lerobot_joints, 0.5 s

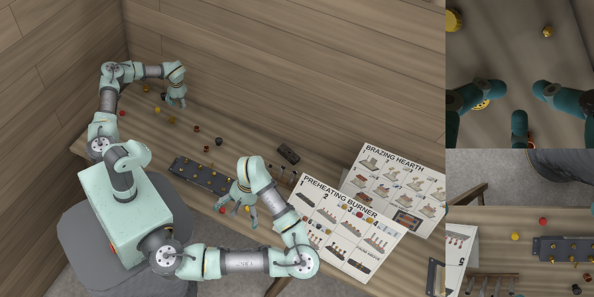R joints 103 41 -69 128 -114 135 133, 343 -169 1159, 0 0 -100, 0 100 0, 142, tips 0 -82 147, 71 41 147, -71 41 147. L joints 94 66 -108 80 -116 85 21, 518 518 936, 11 6 -99, 85 51 12, 30, tips 0 23 146, 20 -12 146, -20 -12 147. Torso joints 405. Base. Camera -100 -503 2232, 40 42 -81, 81 -58 10
{"right_j1.pos": 102.7, "right_j2.pos": 40.9, "right_j3.pos": -68.6, "right_j4.pos": 128.1, "right_j5.pos": -113.7, "right_j6.pos": 135.1, "right_j7.pos": 132.6, "right_grip.pos": 100, "right_thumb_x.pos": 0.0, "right_thumb_y.pos": -81.8, "right_thumb_z.pos": 146.7, "right_index_x.pos": 70.7, "right_index_y.pos": 40.8, "right_index_z.pos": 146.7, "right_middle_x.pos": -70.7, "right_middle_y.pos": 40.8, "right_middle_z.pos": 146.7, "left_j1.pos": 94.5, "left_j2.pos": 65.5, "left_j3.pos": -107.6, "left_j4.pos": 79.9, "left_j5.pos": -115.5, "left_j6.pos": 85.1, "left_j7.pos": 21.2, "left_grip.pos": 21, "left_thumb_x.pos": 0.0, "left_thumb_y.pos": 23.0, "left_thumb_z.pos": 146.3, "left_index_x.pos": 20.2, "left_index_y.pos": -11.7, "left_index_z.pos": 146.3, "left_middle_x.pos": -19.6, "left_middle_y.pos": -11.6, "left_middle_z.pos": 146.5, "t1.pos": 405.1, "forward.pos": 0.0, "left.pos": 0.0, "turn_left.pos": 0.0}

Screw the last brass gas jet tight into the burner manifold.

{"right_j1.pos": 102.7, "right_j2.pos": 40.9, "right_j3.pos": -68.6, "right_j4.pos": 128.1, "right_j5.pos": -113.7, "right_j6.pos": 135.1, "right_j7.pos": 132.6, "right_grip.pos": 100, "right_thumb_x.pos": 0.0, "right_thumb_y.pos": -81.8, "right_thumb_z.pos": 146.7, "right_index_x.pos": 70.7, "right_index_y.pos": 40.8, "right_index_z.pos": 146.8, "right_middle_x.pos": -70.7, "right_middle_y.pos": 40.8, "right_middle_z.pos": 146.8, "left_j1.pos": 87.9, "left_j2.pos": 62.8, "left_j3.pos": -101.7, "left_j4.pos": 65.7, "left_j5.pos": -113.8, "left_j6.pos": 82.8, "left_j7.pos": 54.1, "left_grip.pos": 21, "left_thumb_x.pos": 0.0, "left_thumb_y.pos": 23.0, "left_thumb_z.pos": 146.2, "left_index_x.pos": 20.4, "left_index_y.pos": -11.7, "left_index_z.pos": 146.3, "left_middle_x.pos": -19.7, "left_middle_y.pos": -11.7, "left_middle_z.pos": 146.5, "t1.pos": 405.1, "forward.pos": 0.0, "left.pos": 0.1, "turn_left.pos": 0.0}
